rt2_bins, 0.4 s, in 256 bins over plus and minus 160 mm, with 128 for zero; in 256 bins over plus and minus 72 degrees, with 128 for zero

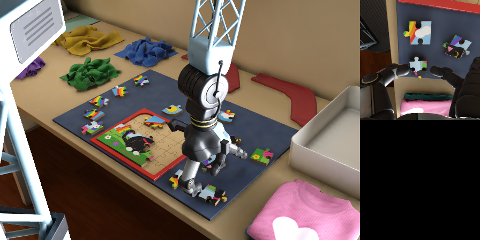R 338 -322 807, 2 -1 -100, 88 -47 2, 47, tips 0 -36 158, 30 125 157, 0 34 161, -30 125 157. Camera -423 -435 1520, 81 18 -56, 19 -98 -4

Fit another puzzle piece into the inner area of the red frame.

0 122 121 125 128 128 135 176 128 128 128 128 128 128 128 128 128 128 128 128
